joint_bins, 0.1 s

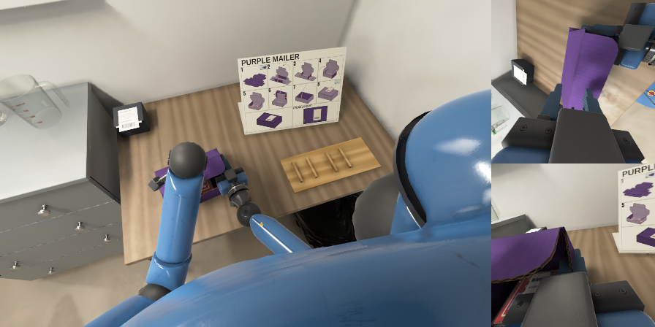R joints -22 -19 99 -104 -21 106, 513 -129 895, 100 2 -6, 2 -100 1, 6. L joints -41 12 120 -21 -109 -58, 470 -23 995, 48 2 -87, -87 -2 -48, 42. Torso joints 689. Base. Camera 91 -30 1599, 46 -21 -86, -42 -91 0

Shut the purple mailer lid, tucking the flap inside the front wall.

129 128 128 127 129 129 0 128 127 125 128 132 130 115 128 128 128 128
